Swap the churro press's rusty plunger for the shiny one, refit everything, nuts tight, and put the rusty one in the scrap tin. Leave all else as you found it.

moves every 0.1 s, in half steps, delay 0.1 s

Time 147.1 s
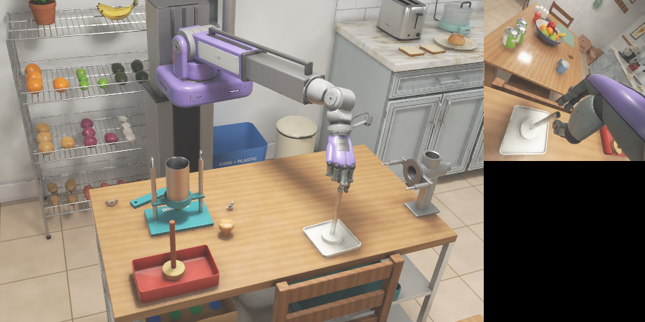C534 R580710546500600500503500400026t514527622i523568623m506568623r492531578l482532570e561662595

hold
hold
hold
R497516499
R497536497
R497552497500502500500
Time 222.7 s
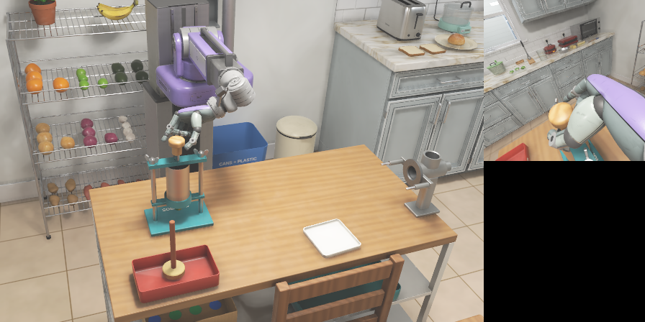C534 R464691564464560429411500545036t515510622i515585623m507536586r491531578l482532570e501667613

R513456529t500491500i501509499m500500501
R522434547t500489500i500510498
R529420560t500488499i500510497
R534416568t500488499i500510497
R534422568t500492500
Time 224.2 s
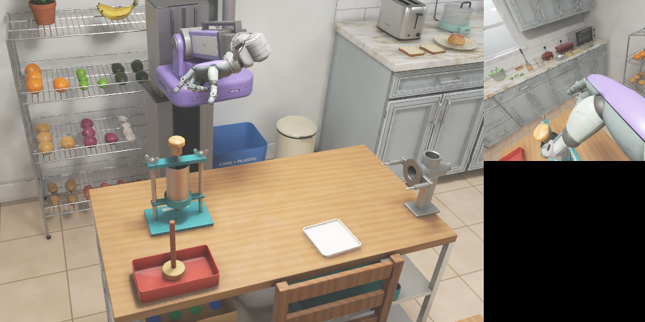C534 R475665584464560429411500545065t515490622i516603619m507536587r491531578l482532570e509646632

hold
hold
hold
hold
hold
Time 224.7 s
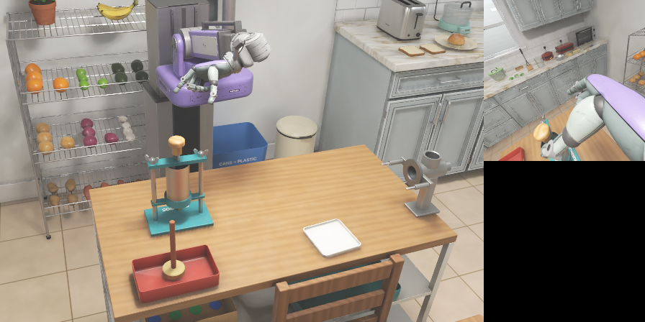C534 R475665584464560429411500545065t515490622i516603619m507536587r491531578l482532570e509646632

done
